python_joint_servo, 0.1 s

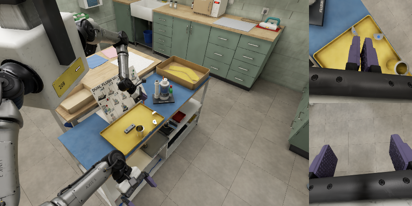R joints 56 57 -99 121 -2 -84 -69, 472 -312 324, 75 -34 -57, -41 -91 0, 94. L joints 16 66 -82 121 -22 -68 -69, 309 349 205, 68 20 -71, 28 -96 0, 7. Torso joints 611. Base. Camera 552 -516 1012, -14 71 -69, 98 19 0
right.servo_j([0.979, 0.989, -1.731, 2.104, -0.037, -1.460, -1.205])
right.gripper.move(0.094)
left.servo_j([0.276, 1.150, -1.424, 2.117, -0.389, -1.181, -1.199])
left.gripper.move(0.007)
torso.move(0.611)
base.move(0.000, 0.000, 0.000)

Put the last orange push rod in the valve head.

right.servo_j([0.979, 0.988, -1.730, 2.104, -0.037, -1.461, -1.205])
left.servo_j([0.320, 1.265, -1.388, 2.123, -0.317, -1.066, -1.207])
left.gripper.move(0.001)
